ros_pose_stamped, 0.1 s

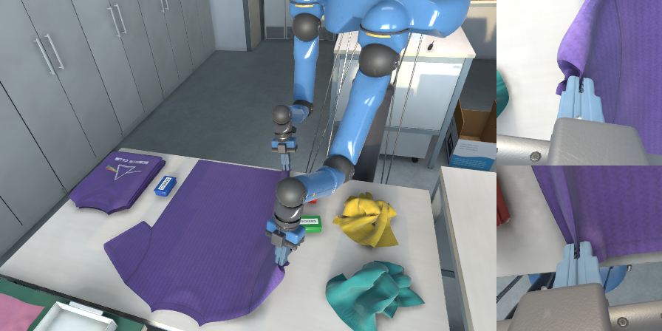R 323 59 851, 5 26 -97, 75 -65 -14, 4. L 570 494 928, 20 11 -97, 51 -86 0, 3. Base. Camera 809 986 1713, -25 -74 -63, -92 39 -8
right_pose: {position: {x: 0.3226, y: 0.0587, z: 0.8510}, orientation: {x: -0.905, y: -0.403, z: -0.075, w: 0.109}}
right_gripper: {position: 0.0039}
left_pose: {position: {x: 0.5697, y: 0.4944, z: 0.9284}, orientation: {x: -0.958, y: -0.264, z: -0.111, w: 0.029}}
left_gripper: {position: 0.0028}
base: {forward: 0.0000, left: 0.0000, turn_left: 0.000}

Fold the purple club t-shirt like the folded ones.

right_pose: {position: {x: 0.3286, y: 0.0537, z: 0.8586}, orientation: {x: -0.904, y: -0.401, z: -0.075, w: 0.131}}
right_gripper: {position: 0.0008}
left_pose: {position: {x: 0.5871, y: 0.4797, z: 0.9529}, orientation: {x: -0.956, y: -0.264, z: -0.124, w: 0.033}}
left_gripper: {position: 0.0000}
